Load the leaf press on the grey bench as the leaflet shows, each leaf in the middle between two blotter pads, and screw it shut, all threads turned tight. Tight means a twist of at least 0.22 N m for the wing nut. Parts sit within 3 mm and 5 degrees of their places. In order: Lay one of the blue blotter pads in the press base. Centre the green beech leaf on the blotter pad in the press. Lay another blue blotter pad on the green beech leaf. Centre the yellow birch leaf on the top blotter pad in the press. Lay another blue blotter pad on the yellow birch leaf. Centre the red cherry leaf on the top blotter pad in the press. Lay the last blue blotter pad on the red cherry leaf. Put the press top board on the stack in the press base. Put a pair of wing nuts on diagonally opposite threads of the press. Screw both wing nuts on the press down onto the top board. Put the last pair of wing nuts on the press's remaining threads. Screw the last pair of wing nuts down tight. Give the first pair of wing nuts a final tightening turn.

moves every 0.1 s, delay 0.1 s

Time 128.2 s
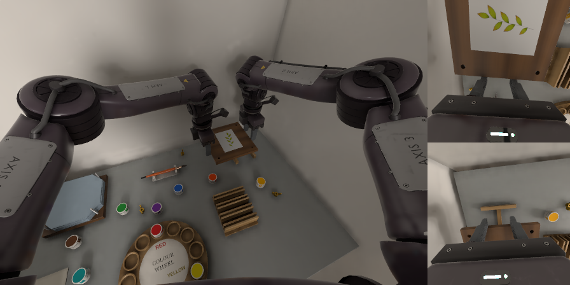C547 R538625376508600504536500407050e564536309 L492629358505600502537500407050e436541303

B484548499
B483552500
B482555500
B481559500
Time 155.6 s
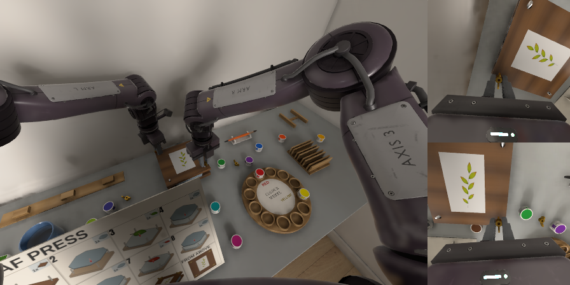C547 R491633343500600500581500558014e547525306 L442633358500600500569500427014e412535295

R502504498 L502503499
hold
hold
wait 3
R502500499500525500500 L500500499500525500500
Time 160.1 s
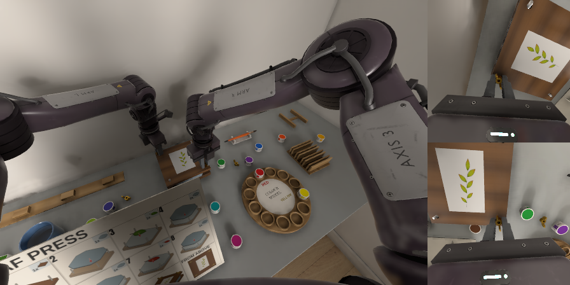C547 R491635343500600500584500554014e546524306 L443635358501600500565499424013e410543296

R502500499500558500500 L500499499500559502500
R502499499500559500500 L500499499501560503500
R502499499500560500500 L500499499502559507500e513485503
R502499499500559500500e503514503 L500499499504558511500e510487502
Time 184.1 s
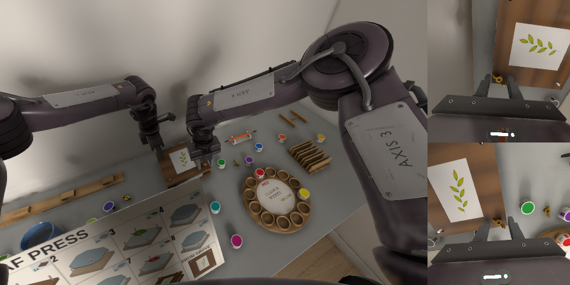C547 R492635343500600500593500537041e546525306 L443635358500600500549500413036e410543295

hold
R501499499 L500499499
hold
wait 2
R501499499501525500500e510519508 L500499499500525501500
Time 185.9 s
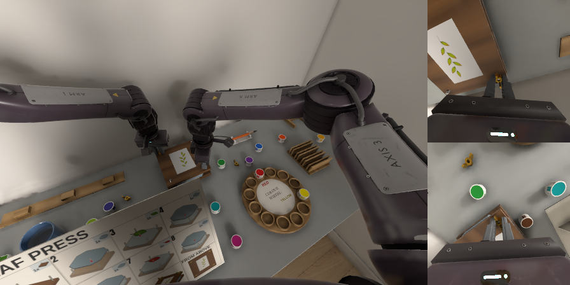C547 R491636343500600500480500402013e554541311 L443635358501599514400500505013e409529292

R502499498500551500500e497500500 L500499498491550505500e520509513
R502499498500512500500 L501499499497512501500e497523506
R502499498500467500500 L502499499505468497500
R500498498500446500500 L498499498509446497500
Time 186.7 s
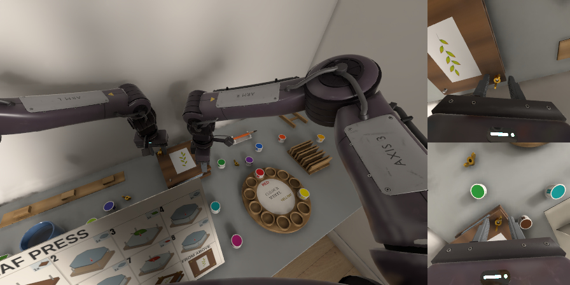C547 R492635343500600500507500400042e552535310 L443635358497599516402500479042e404539292

R502499499500441500500e489484494 L501500499496442496500e521505513
R501499499500441500500 L500499498495442493500e515506509
R500499499500441500500 L500499498495442490500e508505505
R500499499500441501500e492492496 L501499498498442491500
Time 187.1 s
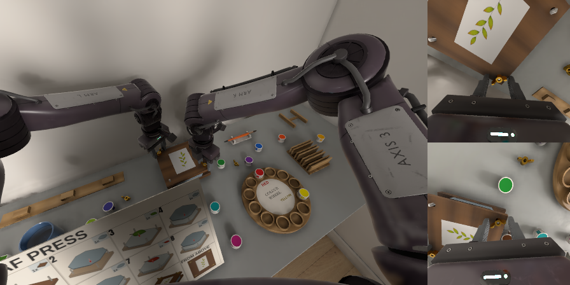C547 R491635343500600500582499443042e547528307 L442635358492600504455501411042e410541295

R501499499500441501460e497498499 L501499499500442496460e501504500
R502499498500441500460e498502500 L501499498500441499460e502502501
R501499499500444500460e498503501 L502498499500444500460e503500501
R501499499500464500500 L501499499500464500500
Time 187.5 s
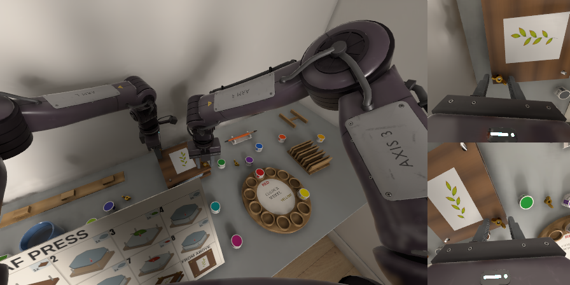C547 R492635343500600500596500529042e546524306 L443635358500600500541500409042e410542295

R500499499500487500500 L501499499500486500471
R500499499500498501472
hold
R502499499500500500500
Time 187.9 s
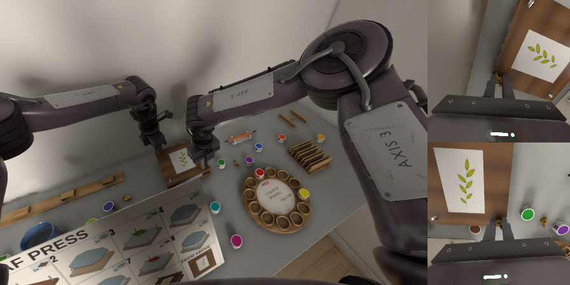C547 R491635343500600500581500558013e546525306 L443635358500600500569500427013e410543295

hold
hold
hold
R501500499500525500500e509518508 L500500499500525500500e505495501
R501499499500550500500 L500500499500550500500
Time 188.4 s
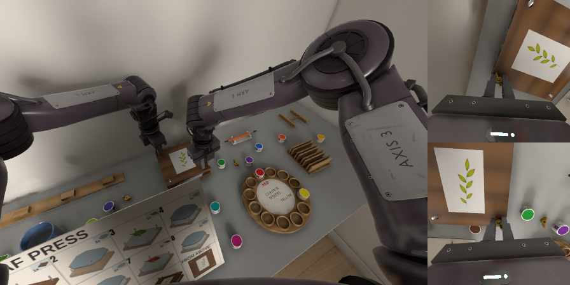C547 R491635343500600500581500558013e546524306 L443635358500600500568500427013e410543295

R501499499500559500500 L501500499500559501500
R502499499500559500500 L500499498500559503500e512486503
R502499499500559500500 L500499498501558507500
R502499499500559500500e503514503 L500499498504558511500e508491502
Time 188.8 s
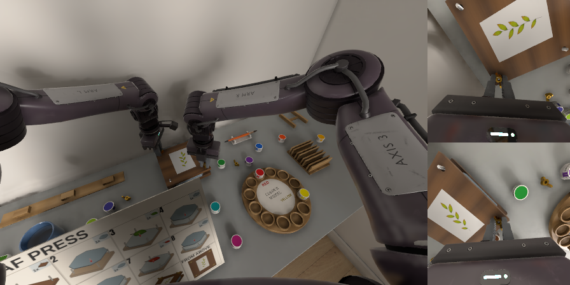C547 R491635343500600500598500480013e552534310 L443635358499600500494500400013e412537296

R502499499500559500500 L500499498506558510500e495498497
R502499499500559499500 L500499499505558506500
R502499499500559499500e501513502 L500499499503558503500
R502499499500559500500e498505501 L500499499500559501500
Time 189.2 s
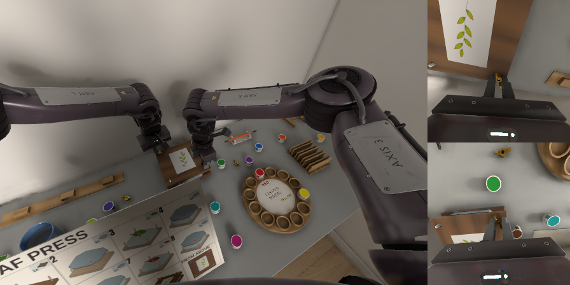C547 R491635343500600500536500407013e554540311 L443635358493599514413500451013e410533294

R502499498500559500500e498501500 L500499498496559500500
R502499498500559500529e497500500 L500499498492558501529
R502499498500557500500e497501500 L500499498490556504500e522499511
R502499498500551500500e497500500 L500499498491550505500e523505513
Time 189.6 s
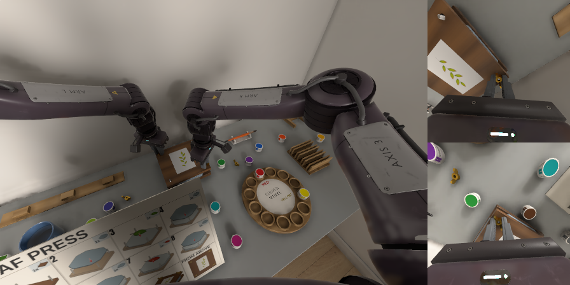C547 R491635343500600500459500409013e554541311 L443635358503599510404500527013e410529292

R502499498500512500500 L501500499498512502500e498521506
R500499498500467500500 L500500499506468497500e472531495
R499499498500446500500 L498499499509446496500
R499499498500442500500 L498498499510442498500
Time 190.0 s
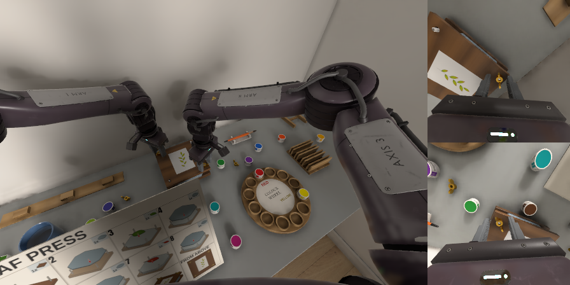C547 R491635343500600500444500417042e553538311 L443635358503600506410500543036e407535292

R501500499500442500500 L501499500507443500500
R502500500500443500500 L502500499503444501500e513508510
R502500500500443500500 L502499499499443499500
R501499499500442500500 L501499499496442497500e522504513
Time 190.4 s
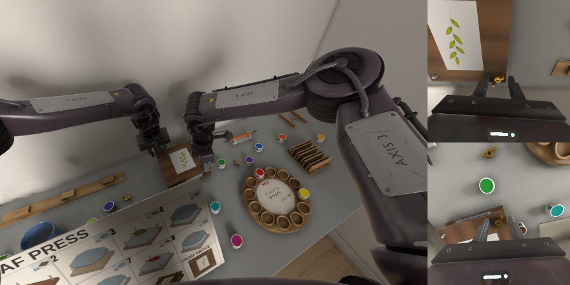C547 R492636343500600500537500407042e551533309 L443635358492599514414500450042e405541293

R500499498500441500500 L500500498495442493500e519499510
R501499498500441500500 L501498499495442490500e511502506
R501499498500441501500e493492496 L501498498497442491500e503506502
R501499499500441501460e496498499 L501499498500442495460e500506501
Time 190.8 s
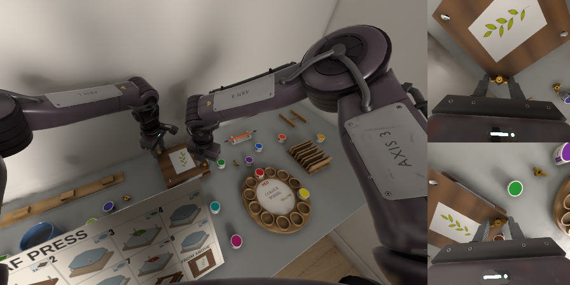C547 R491636342501600500592499461042e546526306 L442635358496600502474500403042e410541296

R502500499500441500460e498503501 L501499499501442498460e501502501
R501499499500443500460e499505502 L501499499500443500460
R501499499500462500500 L501499498500461500500
R501499499500485500461 L501500498500484500468
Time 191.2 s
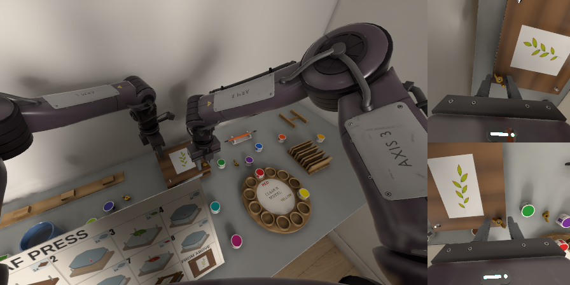C547 R492636343500600500585500553032e546525306 L443635358500600500563500423025e409543295

hold
hold
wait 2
R501499499500518501500e509516507 L500499499500517500500
R501499499500535500500 L500499499500534500500
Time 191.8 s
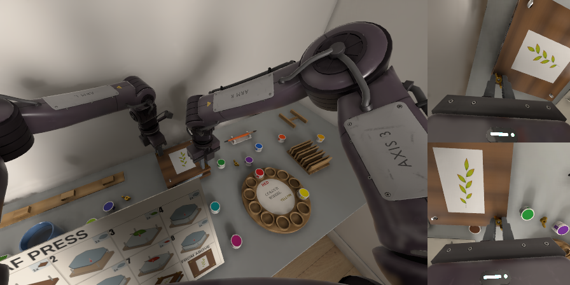C547 R491636343500600500581500558013e546525306 L443635358500600500569500427013e409544295

R501499500500541500500 L500499499500540500500e507490502
R501499500500542500500 L500499499500540501500
R501499500501542500500 L500499499500540502500
R502499500501539500500 L500499499500538502500
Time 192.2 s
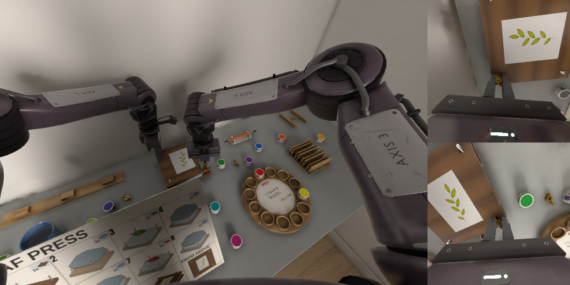C547 R491635343500600499599500513013e550532309 L443635358500600500529500404013e410540295

R502499500500524500500 L500499499500524502500
R502499500500509500500
hold
hold
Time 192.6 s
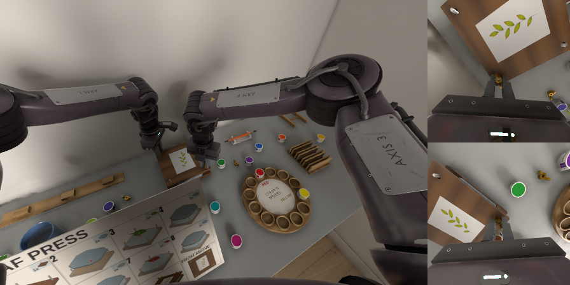C547 R491635343500600500595500469013e552535310 L443635358499600500487500401013e412538296

hold
R502499500500511500500 L499499499501512503500
R502499500500521499500 L499499499501522505500
R502499500500516499500 L499499499501516505500
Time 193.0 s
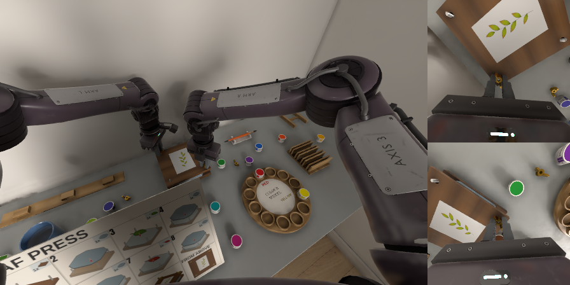C547 R491635343499600499591500458013e553536310 L443635358497600501476500403013e412538296

hold
hold
hold
hold
R502499500501513500500 L500499499502514504500
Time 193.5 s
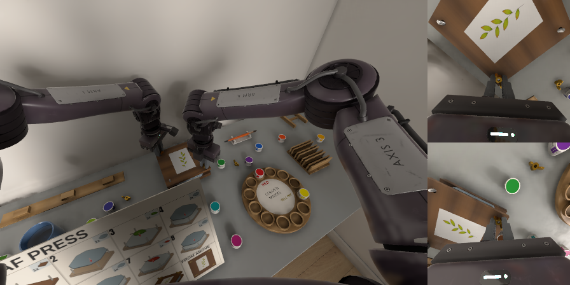C547 R491635343500600499587500450013e553537311 L443635358495600502467500406013e413537296

R502499500501523500500 L500499499503524506500
R502499500500517500500 L500499499502518505500
R502499500500507499500
L500499499501503501500
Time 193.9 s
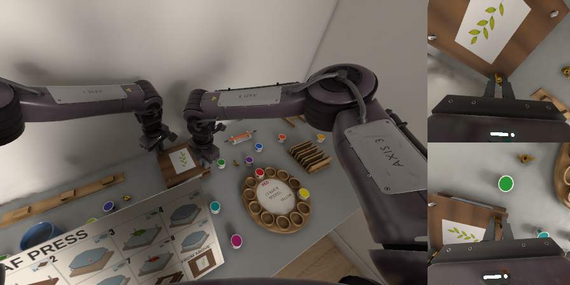C547 R491635343499600500575500433013e554539311 L443635358491599505448500415013e414535296

hold
hold
R502499500500498500500 L500499499501498501500
R502499500500496500529 L500499499500496500529
